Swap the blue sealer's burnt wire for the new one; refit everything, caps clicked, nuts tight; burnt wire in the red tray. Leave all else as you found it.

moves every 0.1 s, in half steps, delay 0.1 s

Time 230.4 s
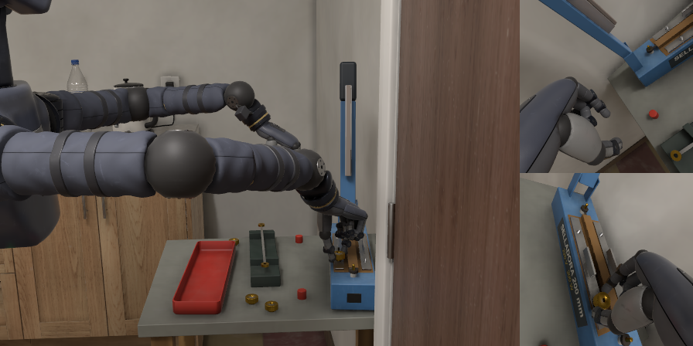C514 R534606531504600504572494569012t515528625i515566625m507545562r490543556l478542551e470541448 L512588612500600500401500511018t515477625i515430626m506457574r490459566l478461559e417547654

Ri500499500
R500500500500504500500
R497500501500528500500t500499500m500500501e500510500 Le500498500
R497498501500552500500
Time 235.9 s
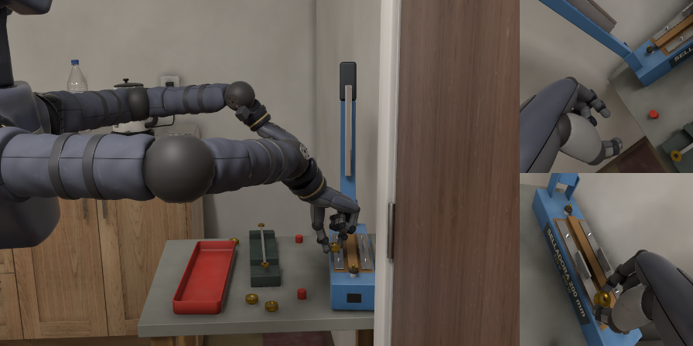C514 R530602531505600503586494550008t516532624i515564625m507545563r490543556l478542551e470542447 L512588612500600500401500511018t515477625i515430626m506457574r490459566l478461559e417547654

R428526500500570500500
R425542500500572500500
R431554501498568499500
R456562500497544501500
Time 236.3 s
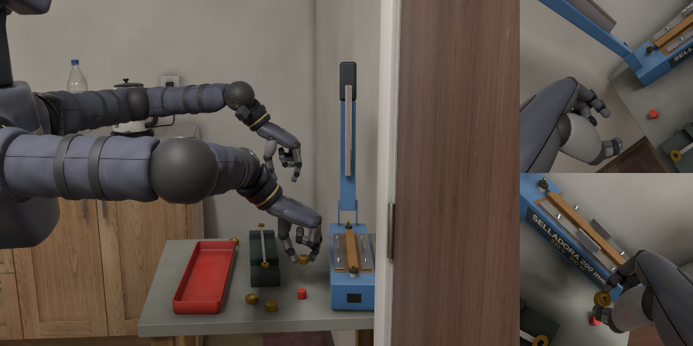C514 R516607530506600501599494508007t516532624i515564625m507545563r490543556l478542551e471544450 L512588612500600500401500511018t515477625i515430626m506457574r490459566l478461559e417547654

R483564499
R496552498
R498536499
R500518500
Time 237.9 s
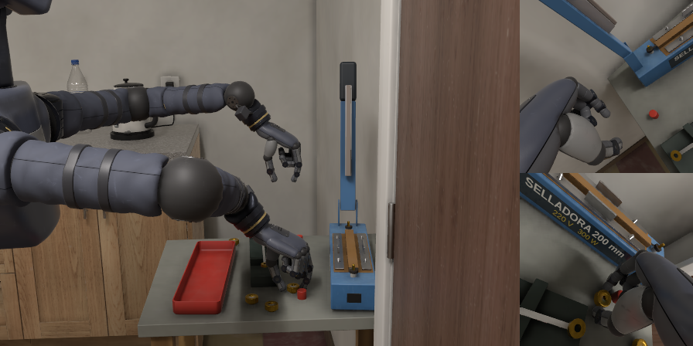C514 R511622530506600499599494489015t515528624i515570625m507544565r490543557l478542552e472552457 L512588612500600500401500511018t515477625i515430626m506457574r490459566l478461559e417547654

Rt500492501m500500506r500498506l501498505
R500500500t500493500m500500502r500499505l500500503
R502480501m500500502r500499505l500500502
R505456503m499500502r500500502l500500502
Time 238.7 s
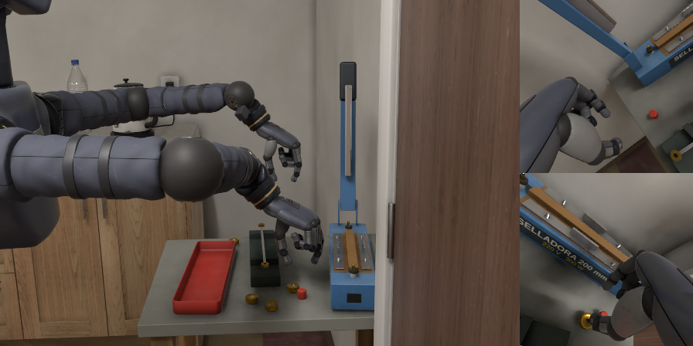C514 R518607533506600499599494489021t515521624i515571625m506544573r490540566l478540559e472545458 L512588612500600500401500511018t515477625i515430626m506457574r490459566l478461559e417547654

R523476508
hold
hold
hold
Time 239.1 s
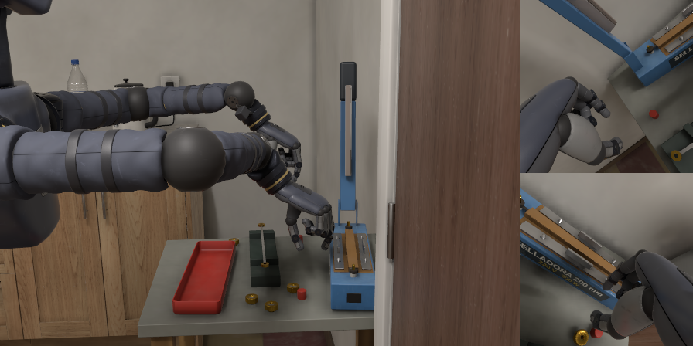C514 R522603535505600499599495489019t515523624i515571625m506544574r490540566l478539560e473542461 L512588612500600500401500511018t515477625i515430626m506457574r490459566l478461559e417547654

R500500500
Rt500497501i500504501m500500503
Rt499487502i502515502m499503520
Rt500475501i505526501m498524542
Rt500470498i507529498m499547546
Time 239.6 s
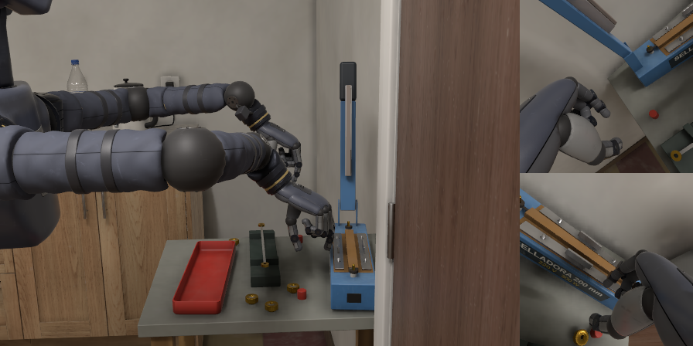C514 R522603535505600499599495489025t515520625i515576627m506543579r490540566l478539560e473542461 L512588612500600500401500511018t515477625i515430626m506457574r490459566l478461559e417547654

Rt500476497i506520497m500551531
Ri504510497m502543510
Rm502523501
hold
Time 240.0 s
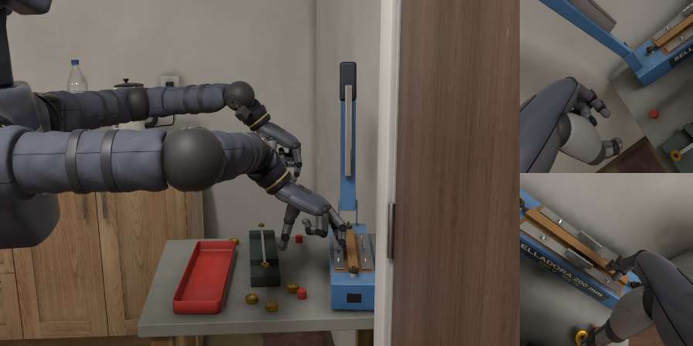C514 R522603535505600499599495489096t515488623i523605624m506600626r490540566l478539560e473542461 L512588612500600500401500511018t515477625i515430626m506457574r490459566l478461559e417547654

hold
R505498503t500503501i500495501m500497500
R511494505t500511502i500484502m500488500
R513492506t500511501i500484501
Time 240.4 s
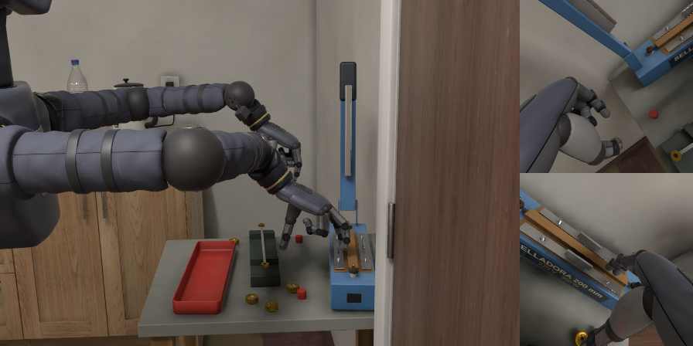C514 R522603535505600499599495489096t515489623i523603625m506604625r490540566l478539560e473542461 L512588612500600500401500511018t515477625i515430626m506457574r490459566l478461559e417547654

R514494504t500512501i500487501m500488500
R515494505t501510500i500489500m500488500
R519494507t500511500i500488500m500488500
R524494509499500502500t500510500m500488500
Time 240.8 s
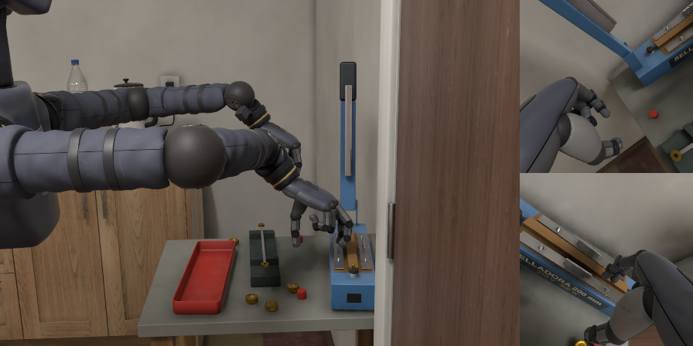C514 R526601536505600499599495489067t515504625i523584626m506588625r490540566l478539560e473542463 L512588612500600500401500511018t515477625i515430626m506457574r490459566l478461559e417547654

R529494513t500510500i500489500m500488500
R531496514t500510500i500488500m500488500
R530496512502500501500t500509500i500488500m500488500
R531496510t500510500i500488500m500488500
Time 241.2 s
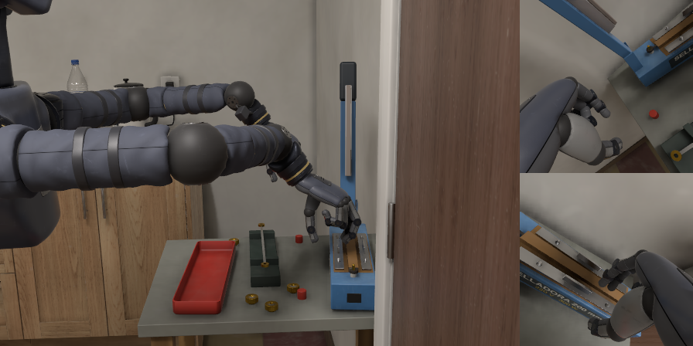C514 R532600539503600499599497489041t515516625i523570626m506573626r490540566l478539560e473542468 L512588612500600500401500511018t515477625i515430626m506457574r490459566l478461559e417547654

R530496512t500511500i500494500m500489500
R532496512t500512500i500495500m500494500
R532496512500500500500t500505499i500496499m500497499
R530496512t502521493i499488496m499489495r500500498l501501498
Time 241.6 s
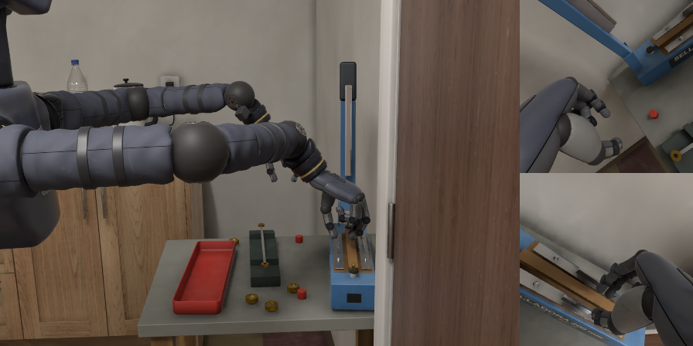C514 R539599542503600499599497488018t515528625i523561626m506562626r490540566l478539560e473542473 L512588612500600500401500511018t515477625i515430626m506457574r490459566l478461559e417547654

R528496511500502500500t500504499i500499499m500499499r500500501l501500500
R524496511t502518494i499493497m500492497r500500499l501500499
R520498509500500500500t499493503i501506502m501505503r500500501l500500501
R515500505t500504499i500498500m500497500r500500499l500500499
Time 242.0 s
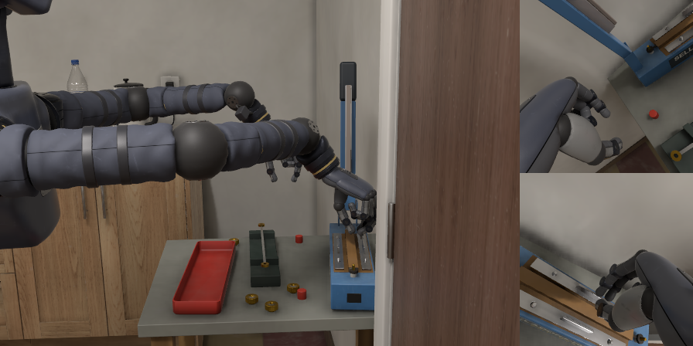C514 R545599544502600499599498488000t516542621i523554623m506556623r490540565l479539559e473543480 L512588612500600500401500511018t515477625i515430626m506457574r490459566l478461559e417547654

R514502504t502515494i499493498m499493497r500500497l500500498
R514502504t499495502i500503501m500503501r500500501l500500501
R511502505502500501500l500500501
R505502503t499489504r500500502
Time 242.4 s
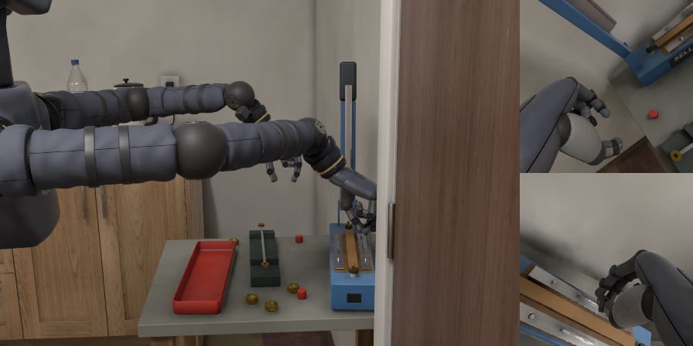C514 R548599545502600499599498488000t516542622i523556624m506555623r490540565l479539559e472544485 L512588612500600500401500511018t515477625i515430626m506457574r490459566l478461559e417547654

hold
R500500500
hold
R500502500
R500518500
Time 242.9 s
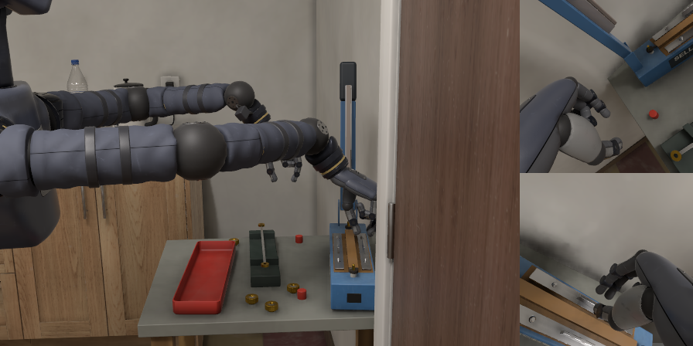C514 R549599546502600500599498488011t515534625i523559625m506560625r490540566l479539559e472544486 L512588612500600500401500511018t515477625i515430626m506457574r490459566l478461559e417547654

R500534500
R500534500
R500526500
R500514500
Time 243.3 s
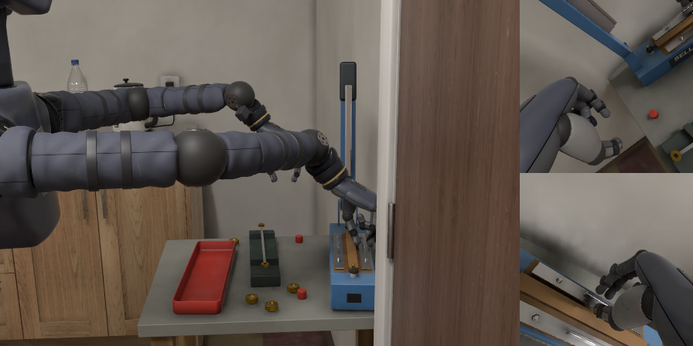C514 R549605546502600500599498488011t515534625i523559625m506560625r490540566l479539559e472547486 L512588612500600500401500511018t515477625i515430626m506457574r490459566l478461559e417547654

hold
R500508500
Rt501498500
Rt501504500i500496500m500496500
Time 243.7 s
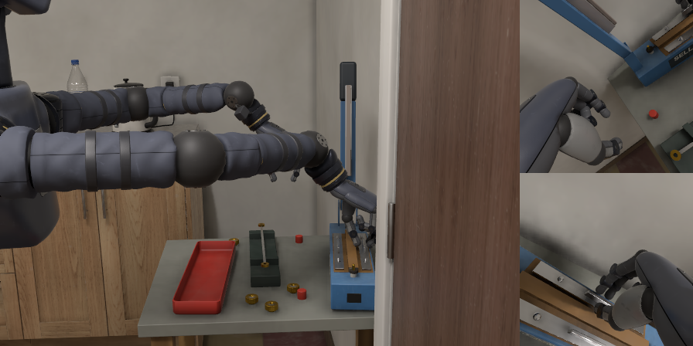C514 R549606546502600500599498488010t514535624i523559625m506560625r490540566l479539559e472548486 L512588612500600500401500511018t515477625i515430626m506457574r490459566l478461559e417547654

Rt501505500m500495500
Ri500495500m500495500
Rt501506500i500495500m500495500
Rt500503500i500495500m500499500
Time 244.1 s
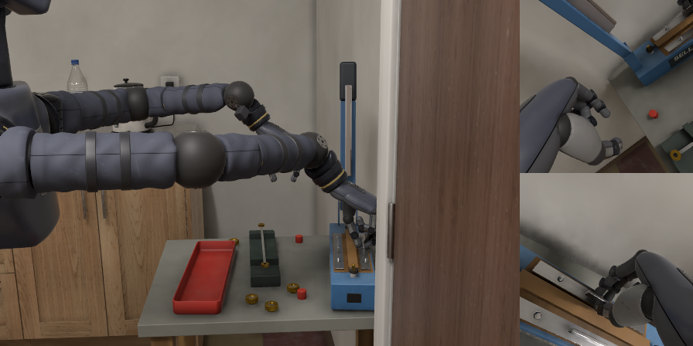C514 R548606546502600500599498488003t515538624i523556626m506556626r490540566l479539559e472548486 L511588612500600500401500511018t515477625i515430626m506457574r490459566l478461559e417547654

Rt500503499i500499499m500499499
Rt501508497i499497498m499497498r500500498l500500498
Rt502513495i498495497m499494497r500500497l501500497
hold
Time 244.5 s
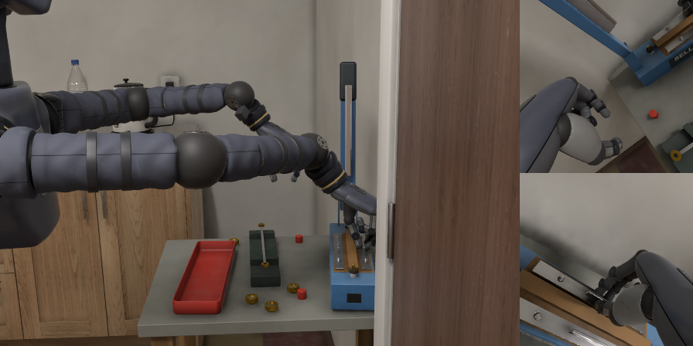C514 R549607546502600500599498488001t515539624i524555625m506555625r490540565l478539559e472548486 L512588612500600500401500511018t515477625i515430626m506457574r490459566l478461559e417547654

R500492500t501512495i499493497m500493497r500500497l501501497
R500482500i499493498r500500497
R500474500t501512496l500500498
R500472500r500500497l500500498
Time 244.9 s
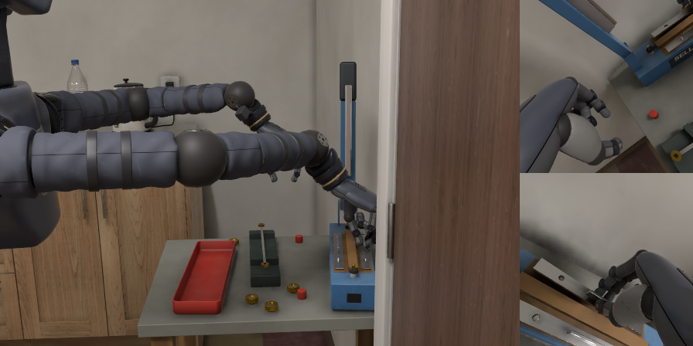C514 R549605546502600500599498488000t515540624i524554625m507554625r490540561l479540555e472547486 L512588612500600500401500511018t515477625i515430626m506457574r490459566l478461559e417547654

R497470501
R490470502m499494497r500501497l500501498
R466478506500498500500
R438492511
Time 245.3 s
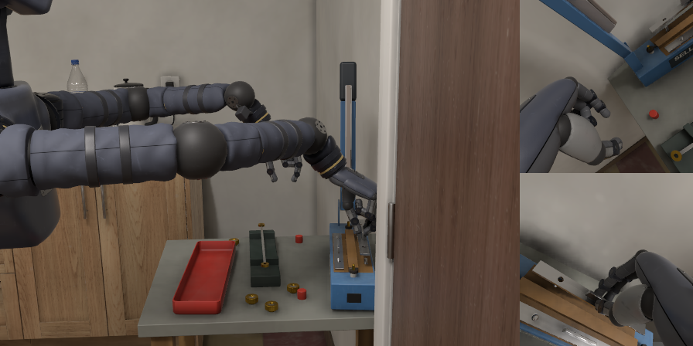C514 R547598546502600500599498488000t515540624i523554626m506554625r491540558l479540553e472544485 L512588612500600500401500511018t515477625i515430626m506457574r490459566l478461559e417547654

R414504515500496500500t502513495r499501499l500501499
R396510520500492500500
R388514523499492502500e502500472
R386516522499494502500r500501499l500501499e501508483
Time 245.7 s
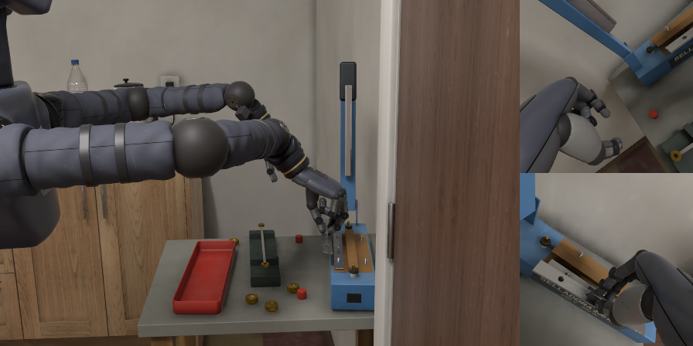C514 R530599550502600500600498492000t515540624i523554626m506554625r490541557l478541552e473541477 L512588612500600500401500511018t515477625i515430626m506457574r490459566l478461559e417547654

R385518524499494502500
R385516524499492502500
R383516523499492502500
R383516523499494502500
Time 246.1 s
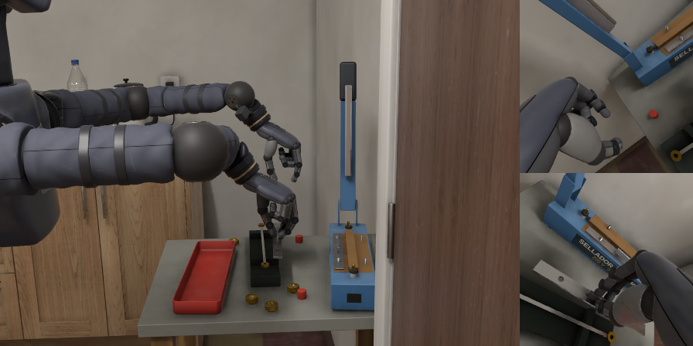C514 R502603555502600500600498498000t515540624i523554626m506554625r490542556l478542551e473543475 L512588612500600500401500511018t515477625i515430626m506457574r490459566l478461559e417546654

R385516524499494502500
R385516524499492502500
R385516524500492500500
R388516523500492500500e491526553
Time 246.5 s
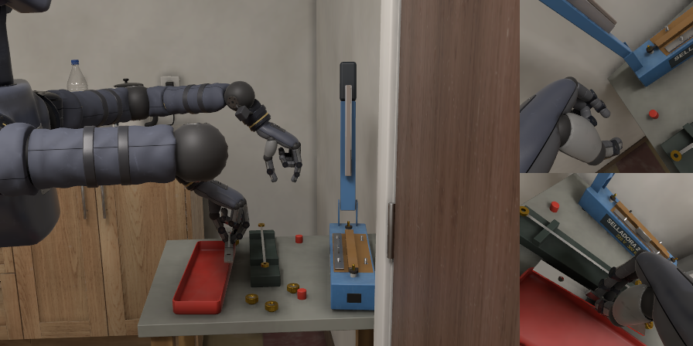C514 R476607560502600500600498503000t515540624i523554626m506554625r490542556l478542551e473544482 L512588612500600500401500511018t515477625i515430626m506457574r490459566l478461559e417546654

R391516522499492502500e486556553 Le499504497
R398514521499494502500e479580550
R420514516500496500500e477564545
R445518510e486534531
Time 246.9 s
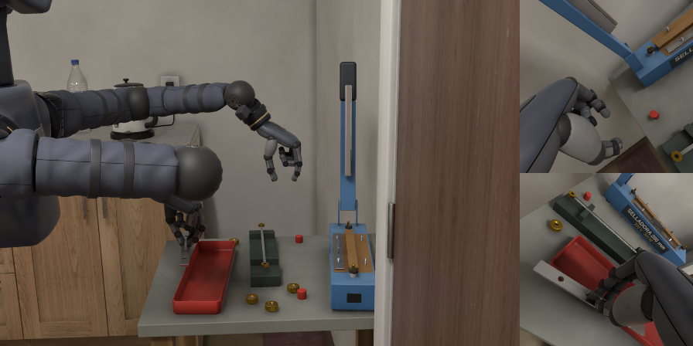C514 R453610565502600500600498508000t515540624i523554626m506554625r490542556l478542551e469555493 L512588612500600500401500511018t515477625i515430626m506457574r490459566l478461559e417547654

R473510505499498502500
hold
hold
hold
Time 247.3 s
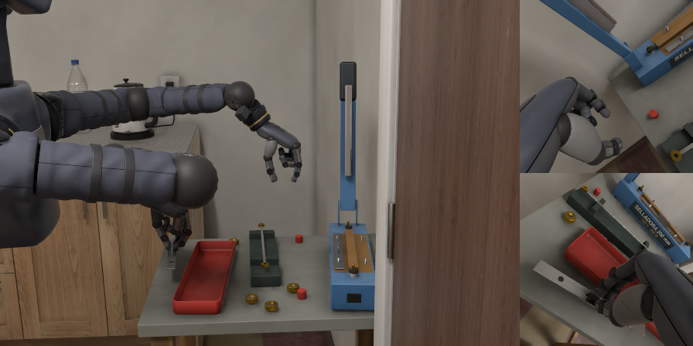C514 R448612566502600500600498509000t515540624i523554626m506554625r490542556l478542551e467560497 L512588612500600500401500511018t515477625i515430626m506457574r490459566l478461559e417547654

R501520498501500498500e495524496
R500540500503500495500e490550493
R500540500e488554492
R501530498e489546490
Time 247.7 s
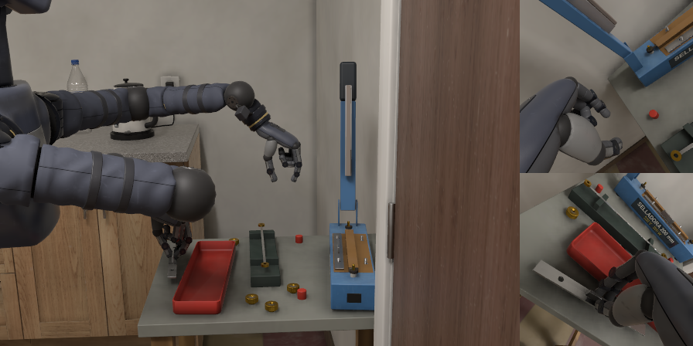C514 R448617566503600500599497509000t515540624i523554626m506554625r490542556l478542551e466565497 L512588612500600500401500511018t515477625i515430626m506457574r490459566l478461559e417547654

R501518498e492528494
Re496510498
hold
hold
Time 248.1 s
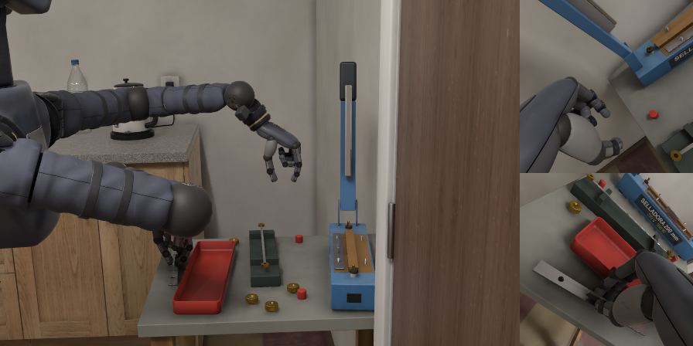C514 R448621566504600501599496509000t515540624i523554626m506554625r490542556l478542551e465572495 L512588612500600500401500511018t515477625i515430626m506457574r490459566l478461559e417547654

R500500500t501509497i499495498m500496498r500501500
Rt500503499i500498499m500499499
Rt500499500i500501500m500501500r500499500
Rt500498500i500502500m500502500r500499500
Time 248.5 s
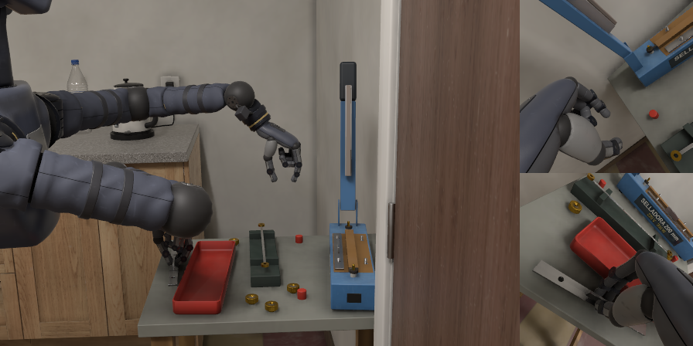C514 R448621566504600501599496509001t515539624i524554625m506555625r490543556l478542551e465572495 L512588612500600500401500511018t515477625i515430626m506457574r490459566l478461559e417547654

Rt500497500i500504500m500503500
Rt500496500i500504500m500504500
Rt500497500i500504500
Rr500498503l500500503
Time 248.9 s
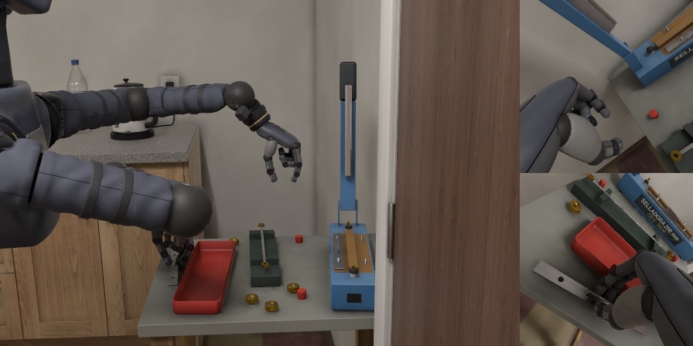C514 R448621566504600501599496509008t515535624i524558625m506558625r490542556l478542551e465572495 L512588612500600500401500511018t515477625i515430626m506457574r490459566l478461559e417547654

R500496500m500501500r500499506l501498505
R500476500l501498506
R507454499t500499500r500500503l500499503
R539448492500502500500r500500502l500500502
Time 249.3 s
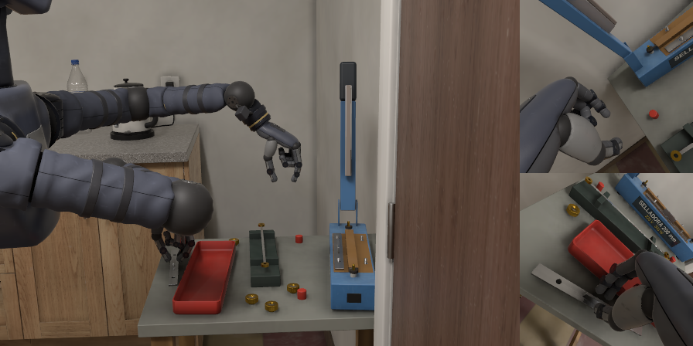C514 R449617566504600501599496509010t515534624i524560625m506560625r490540562l479540556e465571495 L512588612500600500401500511018t515477625i515430626m506457574r490459566l478461559e417547654

R574452483500504500500r500500502l500500502e521468459
R597466476499506502500r500500502e525446450
R608478475499508502500r500500502e527416451
R610482476500508500500r500500502l500499501e520434447
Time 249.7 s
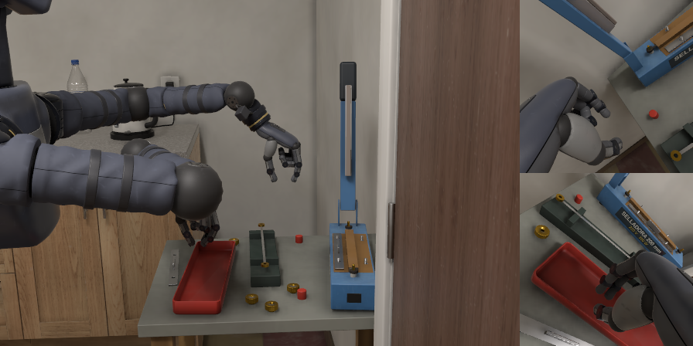C514 R466609562503600500600497506011t515533624i524560625m506560625r490540564l478540558e470561488 L512588612500600500401500511018t515477625i515430626m506457574r490459566l478461559e417547654

R609482478500508500500e511464452
R610484476500508500500e507480457
R610482476500508500500
R608482475500508500500
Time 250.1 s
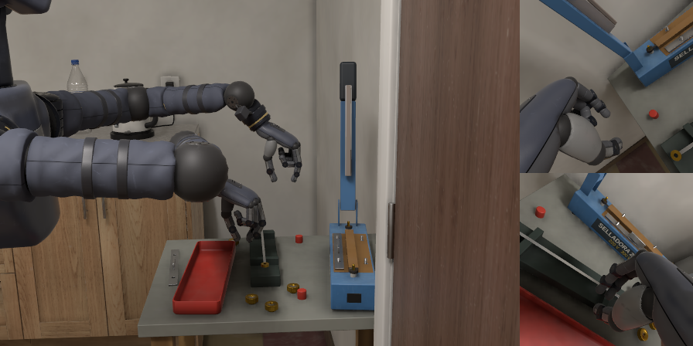C514 R490605557503600499600497500011t515533624i524560625m506560625r490540566l478539559e473551478 L512588612500600500401500511018t515477625i515430626m506457574r490459566l478461559e417547654

R608482475500508500500
R610484476500506500500
R610484476503506499500
R606484476503508499500
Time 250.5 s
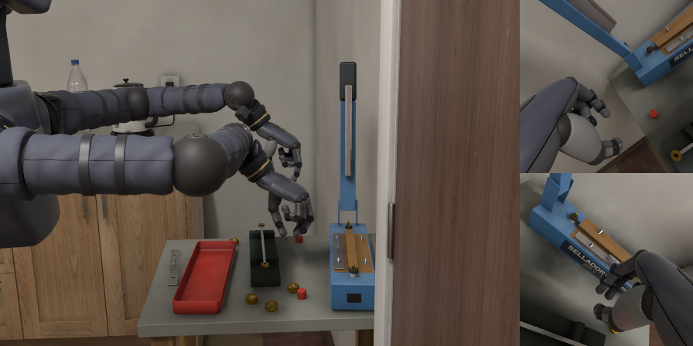C514 R515601552502600499600498494011t515533624i524560625m506560625r490540566l478539559e473548474 L512588612500600500401500511018t515477625i515430626m506457574r490459566l478461559e417547654

R596486478500508500500
R576492484
R551500490501504498500
R524502496
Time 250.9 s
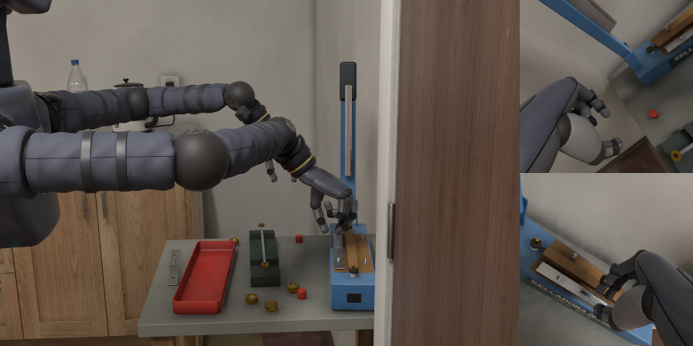C514 R533599548501600500599499490011t515533624i524560625m506560625r490540566l478539559e473546476 L512588612500600500401500511018t515477625i515430626m506457574r490459566l478461559e417547654

hold
hold
hold
R497520501
